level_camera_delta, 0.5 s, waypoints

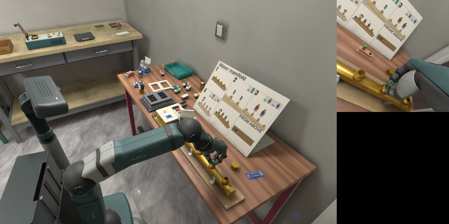R 169 633 491, 1 100 0, 96 -1 28, 4, tips 16 36 124, 22 55 125, 4 55 125. Base. Camera 721, 0 62 78, 100 1 0

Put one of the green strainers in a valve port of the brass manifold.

R500501500500500500522t499489500i500512500m500514500
